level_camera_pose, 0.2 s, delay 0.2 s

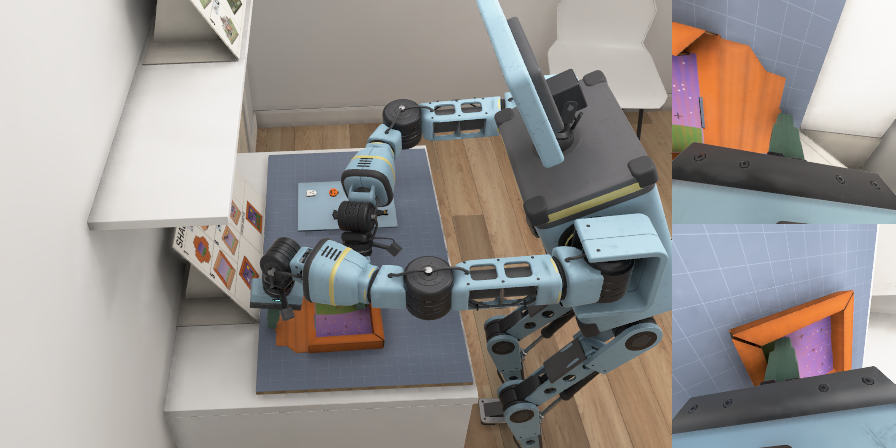R 25 1252 1025, 3 88 -48, 6 -48 -87, 0. L -175 1250 973, -18 98 -1, -98 -18 -5, 0. Base. Camera 1279, -2 70 72, 100 2 0
R506813506503588452506452413000 L456812493482598499402482495000 B500500500

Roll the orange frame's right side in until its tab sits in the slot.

R506816506503588453506453412000 L456814493482598498402482494000
